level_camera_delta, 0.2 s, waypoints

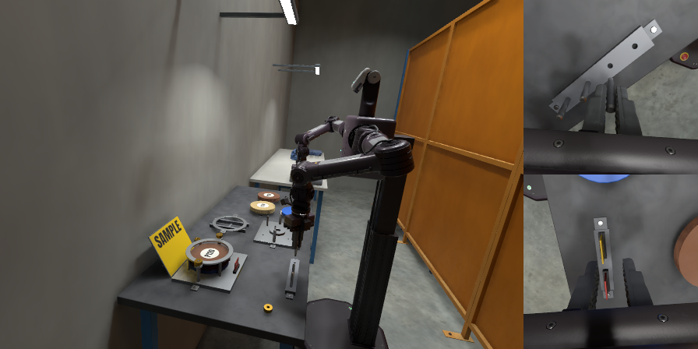R 269 468 1599, 0 100 0, -98 0 20, 25. L 167 498 893, 0 100 0, 83 0 55, 9. Base. Camera 624, 2 25 97, 100 -7 0

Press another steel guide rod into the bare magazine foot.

R500500500 L490471521500500499491 B500500500
